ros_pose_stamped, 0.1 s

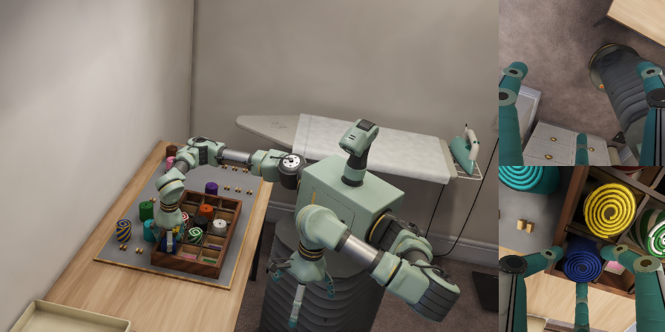R 424 -403 892, 0 0 -100, -48 88 0, 56, tips 0 -35 146, 31 18 147, -32 18 147. L 422 163 1126, 0 0 -100, 0 -100 0, 142, tips 0 82 147, 71 -41 147, -71 -41 147. Base. Camera 1119 604 2014, -61 -58 -54, -73 67 10
right_pose: {position: {x: 0.4237, y: -0.4033, z: 0.8918}, orientation: {x: -0.247, y: 0.969, z: -0.001, w: 0.002}}
right_gripper: {position: 0.0558}
right_thumb: {thumb_x: 0.0000, thumb_y: -0.0354, thumb_z: 0.1463}
right_index: {index_x: 0.0310, index_y: 0.0181, index_z: 0.1469}
right_middle: {middle_x: -0.0315, middle_y: 0.0180, middle_z: 0.1466}
left_pose: {position: {x: 0.4222, y: 0.1633, z: 1.1262}, orientation: {x: -1.000, y: -0.001, z: 0.000, w: 0.002}}
left_gripper: {position: 0.1421}
left_thumb: {thumb_x: 0.0000, thumb_y: 0.0820, thumb_z: 0.1466}
left_index: {index_x: 0.0711, index_y: -0.0410, index_z: 0.1465}
left_middle: {middle_x: -0.0711, middle_y: -0.0410, middle_z: 0.1465}
base: {forward: 0.0000, left: 0.0000, turn_left: 0.000}

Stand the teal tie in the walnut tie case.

right_pose: {position: {x: 0.4234, y: -0.4113, z: 0.9162}, orientation: {x: -0.251, y: 0.968, z: 0.000, w: 0.002}}
right_gripper: {position: 0.0634}
right_thumb: {thumb_x: 0.0000, thumb_y: -0.0391, thumb_z: 0.1463}
right_index: {index_x: 0.0343, index_y: 0.0204, index_z: 0.1469}
right_middle: {middle_x: -0.0346, middle_y: 0.0204, middle_z: 0.1466}
left_pose: {position: {x: 0.4223, y: 0.1635, z: 1.1261}, orientation: {x: -1.000, y: -0.001, z: 0.000, w: 0.003}}
base: {forward: 0.0001, left: 0.0001, turn_left: 0.000}
